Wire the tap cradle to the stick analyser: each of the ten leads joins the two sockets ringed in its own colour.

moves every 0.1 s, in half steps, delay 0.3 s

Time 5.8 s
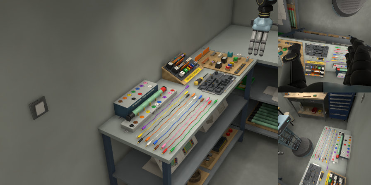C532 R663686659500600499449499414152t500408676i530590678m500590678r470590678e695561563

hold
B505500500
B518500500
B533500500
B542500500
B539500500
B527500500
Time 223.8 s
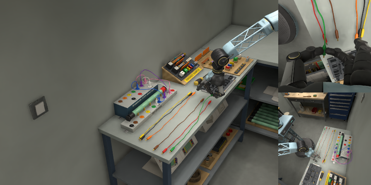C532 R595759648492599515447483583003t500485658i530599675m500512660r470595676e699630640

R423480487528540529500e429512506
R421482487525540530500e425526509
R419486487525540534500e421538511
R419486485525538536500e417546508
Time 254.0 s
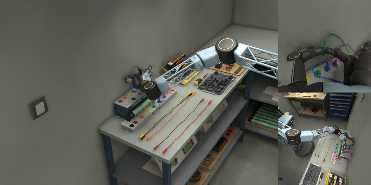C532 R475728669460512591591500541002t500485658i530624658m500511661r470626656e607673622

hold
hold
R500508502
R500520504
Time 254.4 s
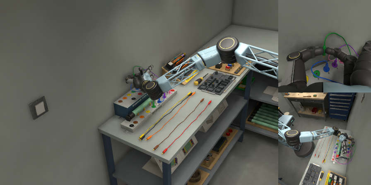C532 R475729669457512590590500543002t500485658i530624658m500511661r470626656e609673624

R500530504e500526500
R500532502
R500528500
R498520498
R499512490500506500500
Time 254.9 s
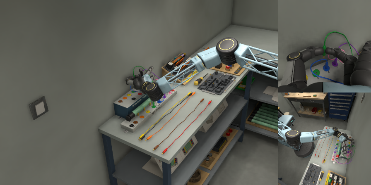C532 R475732670457512590590500543002t500485658i530624658m500511661r470626656e609676624

R500510482500512500500
R496510474500518500500
R495510471500524500500
R490512473500526500500
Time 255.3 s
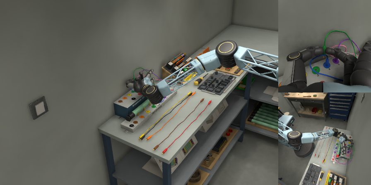C532 R475737669459512590591501542002t500485658i530624658m500511661r470626656e608679623

R488514473500524500500
R488514477500522500500
R490514481500518500500
R491512487
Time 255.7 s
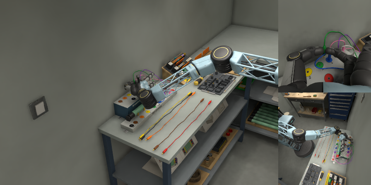C532 R474739664472512595596500528002t500485658i530624658m500511661r470626656e599684615

R497512494
hold
hold
R500500500
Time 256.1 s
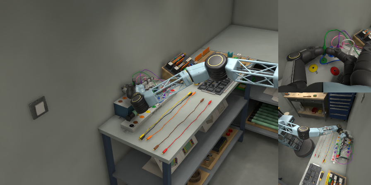C532 R472742660484512598599500517002t500485658i530624658m500511661r470626656e591689605

hold
hold
R500504500
R500508500
R500512500
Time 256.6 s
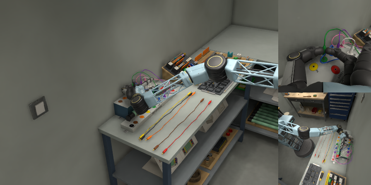C532 R472743660484512598599500517002t500485658i530624658m500511661r470626656e590690605

R500510500
R500508500
R500508500
hold
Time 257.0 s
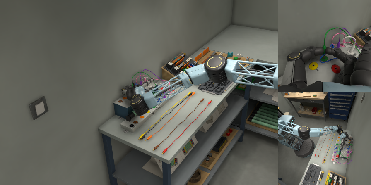C532 R472744661484512598599500517002t500485658i530624658m500511661r470626656e590690604

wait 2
R500508498
R500512498
R500516498
R500520498
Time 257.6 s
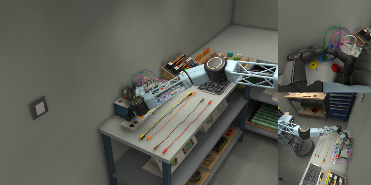C532 R473745661484512598599500517002t500485658i530624658m500511661r470626656e590691604

R500522498
hold
R498520498
hold
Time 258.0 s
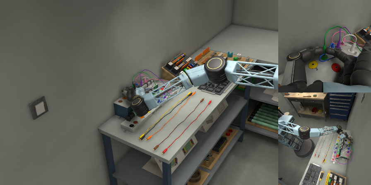C532 R473746661484512598599501516002t500485658i530624658m500511661r470626656e590692604

R500518498
hold
hold
R500510498t500501499i500501499m500489493r500499501
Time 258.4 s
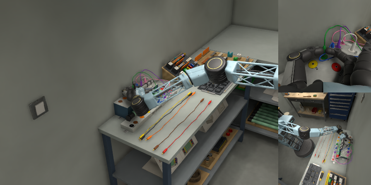C532 R473746661484514598599501517002t500485658i530624658m500511661r470626656e590692604

R498504498t500497499m500505498
Rt500493499m500509498
Rt500491500i500502498m500512499
R500502500t500494500m500510500
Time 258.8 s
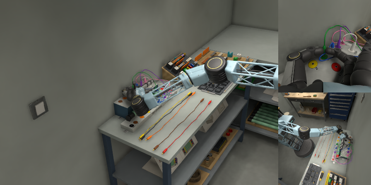C532 R473746661484514598599501517003t500485659i530624658m500511661r470626656e590692604

R500502500502500498500m500507500
R498498502497494492500t500496501
R500494504491486485500m500501500
R499490508486482483500m500500501
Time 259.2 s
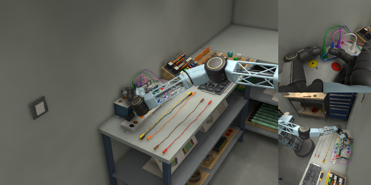C532 R473747660483514598599500517019t500479657i530623658m500522659r470625657e590692604

R499488508484482480500m500499501
R499488506482480480500m500496501e538468544
R500488504484482482500t500498501e541472540
R502494504489488489500t500499501m500497500e526478524
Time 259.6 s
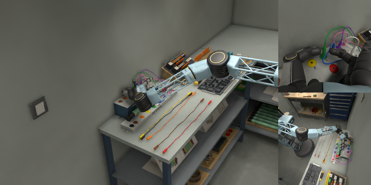C532 R472746661476523594596492527023t500477657i530623659m500524660r470625657e594687610

R498498500t500501500m500498500
Rt500502500
hold
Rm500498500
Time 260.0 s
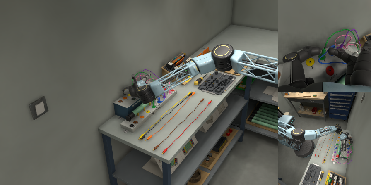C532 R472744661469534589591485538022t500476658i530623659m500521660r470625657e601681617

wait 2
Rm500498499
Rt500501500i500502498m500497499
R502500500t500505500m500494500
R502498500
R502498500t500505499i500502498m500494499
R500500500498500500500t500501500m500493499
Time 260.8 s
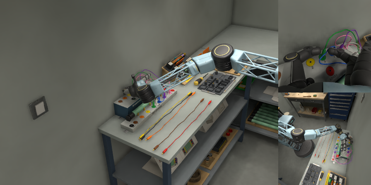C532 R472744661469534589592485538018t500478658i530623659m500520660r470625657e601680617

R500502502496500498500t500498500m500493499
R498504502492500497500t500499500m500498499
R498510502t500505497i500501499m500491494r500498502
R498514502t500512494i500498501m500481488r500495504
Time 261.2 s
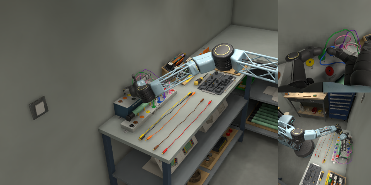C532 R472744661469534589592486538010t500482658i530622660m500516662r470625657e601680617

R500518500t500517490i500495504m500472480r500492507
R498520498t500516490i500493505m500471479r500493506
R498524498i500495504r500492506
R498526498t500515491i500497502m500471480r500491506
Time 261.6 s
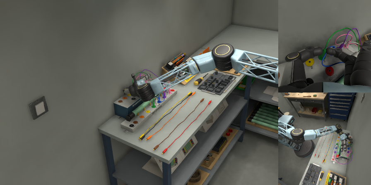C532 R472745662470537588591486538006t500484657i530620661m500513661r470623659e601680617

Ri500499501r500493505
Rr500492505
Ri500497502r500492505
Ri500498501
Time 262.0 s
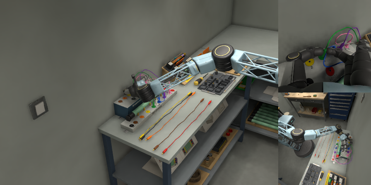C532 R472746662469537588592486538005t500485656i530610669m500513660r470612667e601681617

Rr500494504
Ri500498501r500494503
Ri500496502r500495502
hold
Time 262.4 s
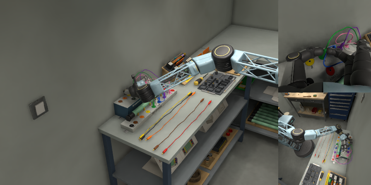C532 R472746662470537588592486537005t500485656i530608670m500513660r470606671e601681617

Rt500516491i500495503r500493504
R498516500t500514492i500499500m500474482r500496502
R498506500t500506497i500509494m500486491r500505497
R498502500t500497500i500515490m500501498r500510494
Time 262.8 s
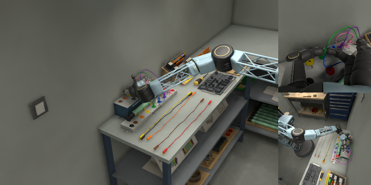C532 R472746662470537588592486537005t500485656i530605672m500513660r470605671e601681616

Rt500493502i500516489m500506500r500517488
Rt500493502i500516487m500506500r500514489
Rt500493502i500513488m500505501r500510492
R502498500t500497501i500510490
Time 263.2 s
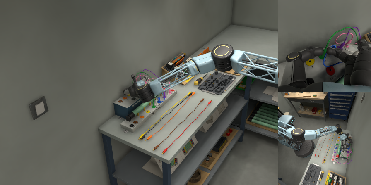C532 R472746662470538588592486538007t500484656i530611668m500515660r470610669e601681617

R500494498502500502500t500499500i500502498m500501500
R498492498504500502500t500501500i500498502m500499500
R498492498506500503500i500496504
R500494498506500501500
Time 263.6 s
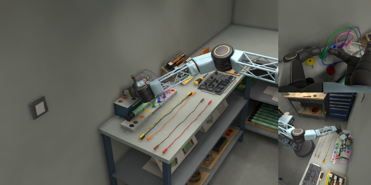C532 R472747662469538587591486538020t500477658i530628654m500521660r470624657e601681617

hold
hold
hold
hold
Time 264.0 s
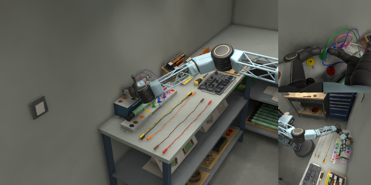C532 R472745661469534589592486538019t500478658i530625656m500520660r470625657e601680616

hold
R502498502t500503500m500496500
R502496502t500505500m500495500
Rm500495500
Rt500504500m500495500
R500502502496500500500t500504500m500495500
R502504502492500497500t500499500m500495500
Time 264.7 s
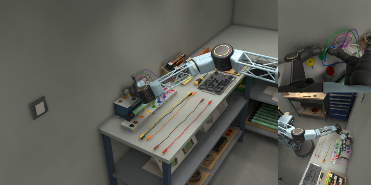C532 R472745662469534589592485538013t500480658i530625657m500517660r470625657e601680616

R502508502t500505497i500497503m500491495r500498502
R500516502t500512493i500493506m500481488r500495505
R498522502t500518489i500493506m500474481r500492507
R500528500t500518489i500492506m500473481r500492507
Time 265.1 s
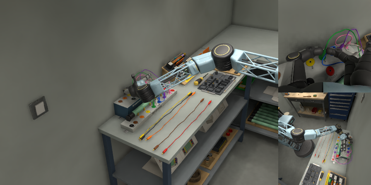C532 R472745662469536588591486538006t500483658i530625657m500513661r470625657e601680617

R500530500i500492506r500492506
R500532500i500492506r500492506
Ri500492505r500493505
Ri500492505r500493504
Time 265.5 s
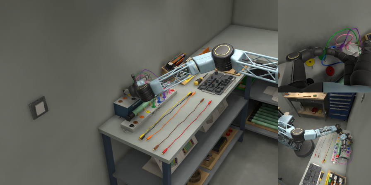C532 R472746662469537588591486538003t500485656i530617663m500512659r470618663e601680617

Ri500492505r500496503
Rt500516491i500492505r500496503
Ri500492504r500496502
Ri500495502r500501499
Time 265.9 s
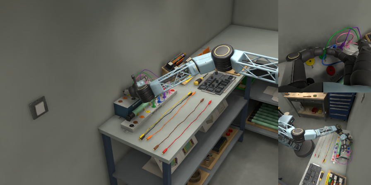C532 R472746662470537588592486538003t500485656i530608670m500512659r470609670e600681616

Ri500496502r500501499
Ri500496502r500496502
hold
R502512500e508506505
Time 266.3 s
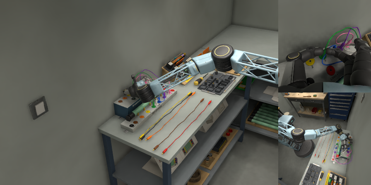C532 R472746662470537588592486538003t500485656i530599675m500512659r470606671e600681616

R500500500r500494503e506502505
R500498502500498500500
Rr500494503
hold
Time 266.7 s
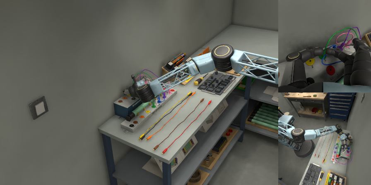C532 R472746662470538588592486538003t500485656i530596676m500511659r470605672e601681616

Rt500517490m500473481r500493503
Rm500473482r500495503
Rt500512493i500507496m500480487r500501499
Rt500502498i500517491m500495496r500516490
Rt500495501i500521487m500506501r500519488
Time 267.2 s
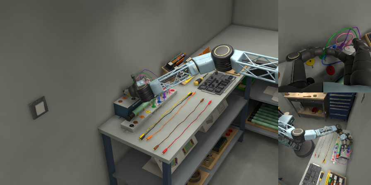C532 R472746662470538588592486537003t500485657i530595676m500511659r470603672e601681617

Rt500494501i500519487m500508501r500522484
Rt500494501i500516487m500508501r500516487
Rt500495501i500516486m500505500r500508494
Rt500498501i500512488m500501500
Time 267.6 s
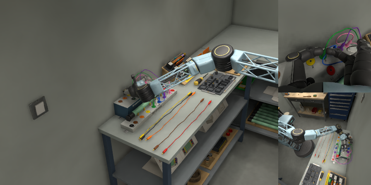C532 R472746662469538587591486538006t500483657i530610669m500513659r470610668e601681617

Rt500500501i500508492m500499500
Rt500501500i500499500
R500502498i500495505
Ri500494506
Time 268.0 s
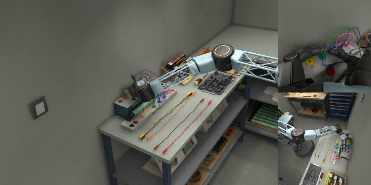C532 R472746662469538587591486538019t500478658i530629653m500520660r470626656e601681617

R502500496
R505496486r500501499
R508492475i500499501
R513484463
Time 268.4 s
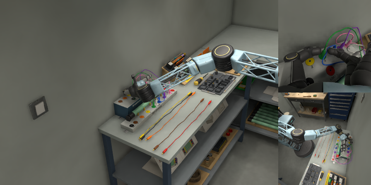C532 R472746662469538587591486538017t500478658i530627655m500519660r470624658e601681617

R516474455502498498500
R520462456511490493500
R524452460522480484500
R535442469535470473500
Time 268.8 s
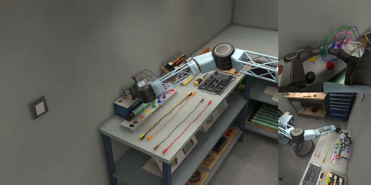C532 R474745657469538587591486539017t500478658i530625657m500519660r470623658e602679618

R547440474541466464500e542410524
R560444481542464456500e552402525
R569450490541466449500e556392519
R578456503539468445500e559386513
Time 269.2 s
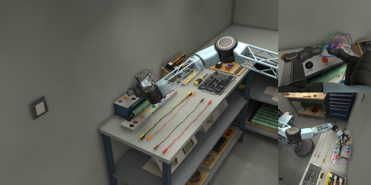C532 R478735649461529587583471547017t500478658i530625657m500519660r470623658e606668621

R581464509537470443500e562384506
R583474518533472443500
R584480524532472441500
R584486528530470440500
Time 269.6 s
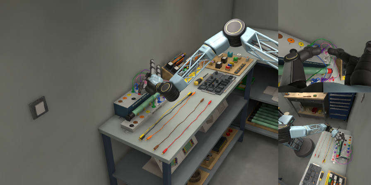C532 R492724646447519583554433550017t500478658i530625657m500519660r470623658e617647625

R585492532528470438500
R583498534524470438500e565400472
R581502534522468440500
R581508537520466440500
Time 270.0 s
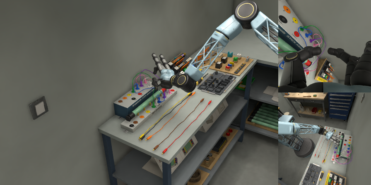C532 R508720650438523575511408538017t500478658i530625657m500519660r470623658e630624623

R579510539518464439500
R575514537514462439500
R575518537511460441500
R573524541507458440500
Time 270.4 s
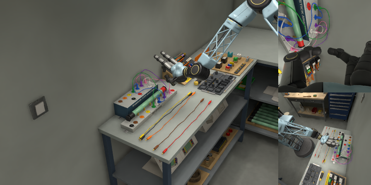C532 R525721657435538566465408518017t500478658i530625657m500519660r470623658e642604617

R571530541505456442500
R565534540501456442500
R563540538499454444500
R557546537495452445500
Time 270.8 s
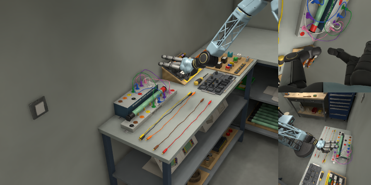C532 R540726664438559552428430493017t500478658i530625657m500519660r470623658e649591608

R555554535491450447500
R547560534485450448500
R541566532482450450500e466560543
R534574527478448452500e457578552
